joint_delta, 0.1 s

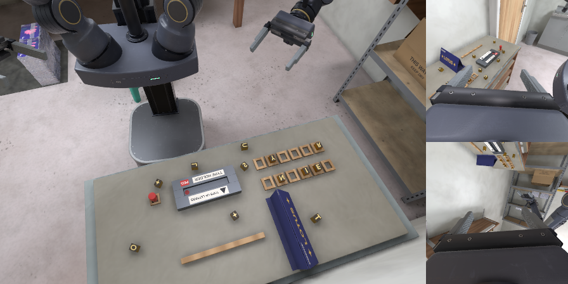R joints 26 3 3 116 63 76 39, 400 -166 360, 33 92 -19, -92 27 -29, 110. L joints 65 13 0 100 51 89 43, 344 426 268, 61 -70 -36, -76 -64 -4, 110. Torso joints 516. Base. Camera 842 195 723, -48 6 -88, 14 99 0

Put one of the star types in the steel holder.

R500501500500500499500500 L500501500499500500500500 B526500539
